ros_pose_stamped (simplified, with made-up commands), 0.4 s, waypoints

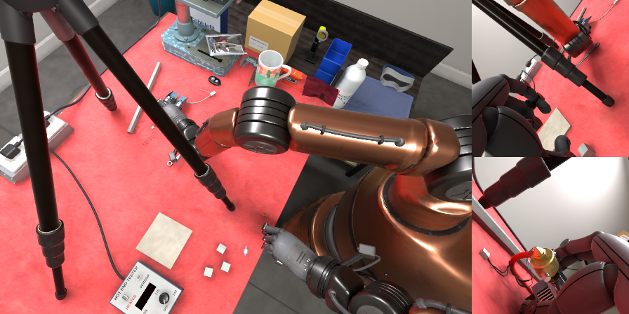R 56 -822 789, -32 -61 -72, -16 -72 68, 37, tips 12 14 105, 20 64 106, 5 63 106, -8 33 56. L 263 -357 939, -3 -24 -97, 16 96 -24, 18, tips 14 -18 90, 14 -61 92, 5 -36 62, -9 -34 55. Camera 358 -435 1466, -38 -15 -91, -49 87 6
right_pose: {position: {x: 0.0564, y: -0.8221, z: 0.7891}, orientation: {x: 0.919, y: -0.134, z: -0.125, w: 0.350}}
right_gripper: {position: 0.0372}
right_thumb: {thumb_x: 0.0122, thumb_y: 0.0137, thumb_z: 0.1046}
right_index: {index_x: 0.0200, index_y: 0.0635, index_z: 0.1058}
right_middle: {middle_x: 0.0055, middle_y: 0.0633, middle_z: 0.1056}
right_ring: {ring_x: -0.0083, ring_y: 0.0334, ring_z: 0.0558}
left_pose: {position: {x: 0.2632, y: -0.3566, z: 0.9388}, orientation: {x: -0.082, y: -0.989, z: 0.121, w: 0.007}}
left_gripper: {position: 0.0184}
left_thumb: {thumb_x: 0.0143, thumb_y: -0.0177, thumb_z: 0.0905}
left_index: {index_x: 0.0143, index_y: -0.0610, index_z: 0.0916}
left_middle: {middle_x: 0.0053, middle_y: -0.0365, middle_z: 0.0621}
left_ring: {ring_x: -0.0086, ring_y: -0.0339, ring_z: 0.0555}

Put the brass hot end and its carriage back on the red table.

right_pose: {position: {x: 0.0633, y: -0.7984, z: 0.8206}, orientation: {x: 0.917, y: -0.138, z: -0.119, w: 0.355}}
right_gripper: {position: 0.0390}
right_thumb: {thumb_x: 0.0129, thumb_y: 0.0141, thumb_z: 0.1051}
right_index: {index_x: 0.0200, index_y: 0.0638, index_z: 0.1057}
right_middle: {middle_x: 0.0051, middle_y: 0.0635, middle_z: 0.1058}
right_ring: {ring_x: -0.0083, ring_y: 0.0334, ring_z: 0.0557}
left_pose: {position: {x: 0.2632, y: -0.3567, z: 0.9388}, orientation: {x: -0.082, y: -0.989, z: 0.121, w: 0.007}}
left_gripper: {position: 0.0187}
left_thumb: {thumb_x: 0.0142, thumb_y: -0.0178, thumb_z: 0.0905}
left_index: {index_x: 0.0142, index_y: -0.0609, index_z: 0.0916}
left_middle: {middle_x: 0.0053, middle_y: -0.0364, middle_z: 0.0616}
left_ring: {ring_x: -0.0085, ring_y: -0.0339, ring_z: 0.0556}
